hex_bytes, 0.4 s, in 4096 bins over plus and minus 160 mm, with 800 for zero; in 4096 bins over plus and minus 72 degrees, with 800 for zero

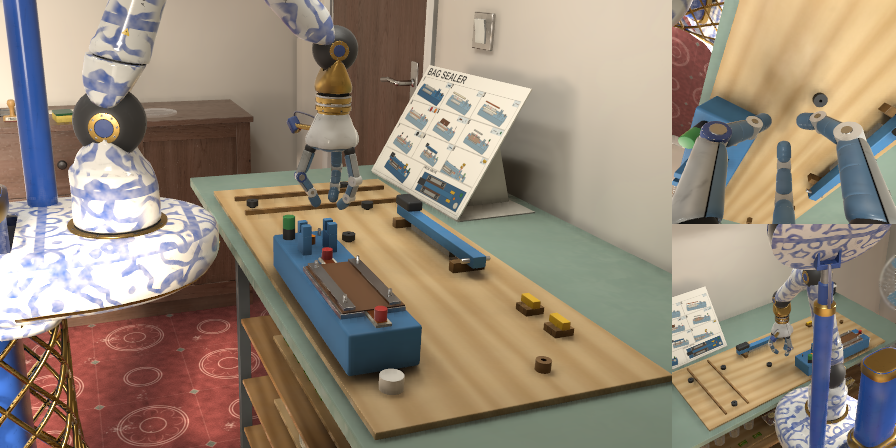R -3 361 1202, -1 100 -1, 94 2 33, 34, tips 0 -25 146, 22 12 146, -22 12 147. Base. Camera 470, 1 32 95, 100 -2 0

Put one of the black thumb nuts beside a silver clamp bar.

9A7A129FA800800800C32800800800800800800800800800800800800
